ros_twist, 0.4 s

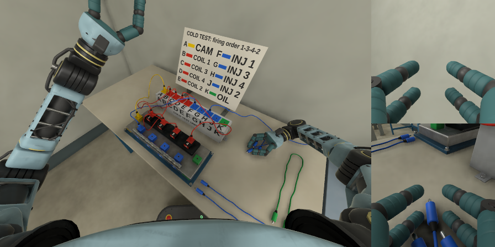R 392 -340 848, -24 90 -36, 97 26 0, 20, tips 18 -18 131, 19 18 131, -19 19 131, -19 -19 131. L 506 102 1362, 44 -67 60, 15 -60 -78, 30, tips 19 23 131, 19 -24 131, -19 -24 131, -19 23 131. Base. Head -2 52. Camera 128 -3 1399, 61 -2 -79, -4 -100 0

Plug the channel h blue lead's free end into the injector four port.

right_twist: {linear: {x: -0.002, y: -0.001, z: -0.005}, angular: {x: 0.00, y: 0.00, z: 0.00}}
right_gripper: {position: 0.020}
right_thumb: {thumb_x: 0.000, thumb_y: 0.000, thumb_z: 0.000}
right_index: {index_x: 0.000, index_y: 0.000, index_z: 0.000}
right_middle: {middle_x: 0.000, middle_y: -0.006, middle_z: -0.001}
right_ring: {ring_x: 0.000, ring_y: 0.002, ring_z: -0.004}
left_twist: {linear: {x: 0.000, y: -0.001, z: 0.000}, angular: {x: 0.00, y: 0.00, z: 0.00}}
left_gripper: {position: 0.031}
left_thumb: {thumb_x: 0.000, thumb_y: 0.000, thumb_z: 0.000}
left_index: {index_x: 0.000, index_y: 0.000, index_z: 0.000}
left_middle: {middle_x: 0.000, middle_y: 0.000, middle_z: 0.000}
left_ring: {ring_x: 0.000, ring_y: 0.000, ring_z: 0.000}
cmd_vel: {linear: {x: 0.000, y: 0.000}, angular: {z: 0.000}}
head: {pan: 0.00, tilt: 0.00}
